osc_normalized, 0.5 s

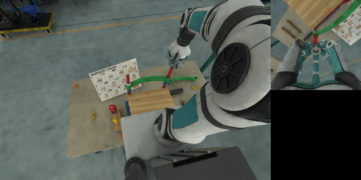R 392 -133 518, 0 0 -100, 100 -10 0, 23, tips 0 -20 146, 19 -6 146, 12 16 146, -11 16 146, -18 -6 146. Base. Head -12 62. Camera 4 173 1033, 46 -10 -88, -21 -98 0

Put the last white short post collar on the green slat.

[-0.014, -0.008, -0.076, -0.001, 0.001, -0.014, 0.90, 0.000, 0.000, 0.000, 0.000, 0.000, 0.000, 0.000, 0.000, 0.000, 0.000, 0.000, 0.000, 0.000, 0.000, 0.000, 0.000, 0.000, 0.000, 0.000, 0.000]
